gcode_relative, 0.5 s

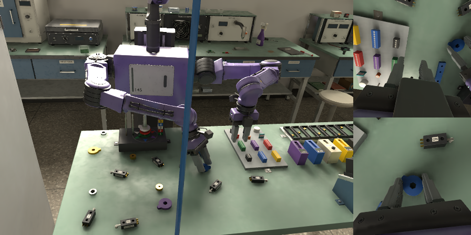R 458 227 19, 28 41 -87, 82 -57 -1, 43. L 401 360 113, 0 0 -100, 14 -99 0, 35. Base. Camera 1261 72 698, -86 4 -51, 1 100 5

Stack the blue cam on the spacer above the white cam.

T1 G91 G1 X-9.7 Y-15.9 Z45.2 A0.0 B0.0 C-4.3 S32.7
